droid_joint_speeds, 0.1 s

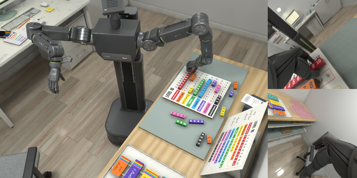R joints 144 76 -130 137 76 -72 63, 420 -259 1083, 0 0 -100, 100 0 0, 81, tips 13 -10 103, 18 89 104, 3 90 105, -11 90 102, -24 88 86. L joints -1 122 -100 111 -9 45 -19, -30 478 863, 0 0 -100, 34 94 0, 15, tips 12 -20 104, 13 -59 106, 5 -36 60, -8 -33 54, -17 -33 48. Torso joints 720. Base. Camera 1250 436 2099, -64 -19 -75, -21 97 -8

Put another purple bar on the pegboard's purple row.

[0.00, 0.00, 0.00, 0.00, 0.00, 0.00, 0.00, 0.00, 0.000, 0.000, 0.000, 0.000, 0.000, 0.000, 0.000, 0.000, 0.000, 0.000, 0.000, 0.000, 0.000, 0.000, 0.000, 0.00, 0.03, 0.00, 0.02, 0.00, 0.02, 0.00, 0.81, 0.000, 0.000, 0.000, 0.000, 0.000, 0.000, 0.000, 0.000, 0.000, 0.000, 0.000, 0.000, 0.000, 0.000, 0.000, 0.000, 0.000, 0.000, 0.00]
